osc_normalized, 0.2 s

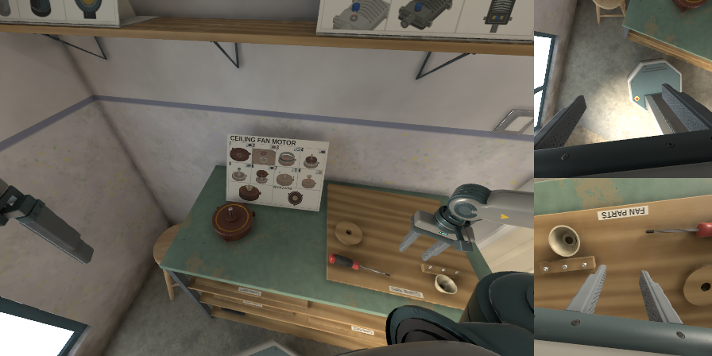R 279 -575 954, 0 0 -100, 70 72 1, 56. L 356 282 1278, 0 0 -100, 0 -100 0, 128. Base. Camera 131 -25 1592, 68 -21 -70, -29 -96 0

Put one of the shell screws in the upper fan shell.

[-0.130, -0.205, -0.085, -0.004, 0.004, 0.014, 0.12, 0.000, 0.000, 0.000, 0.000, 0.000, 0.000, -1.00, 0.000, 0.000, 0.000]
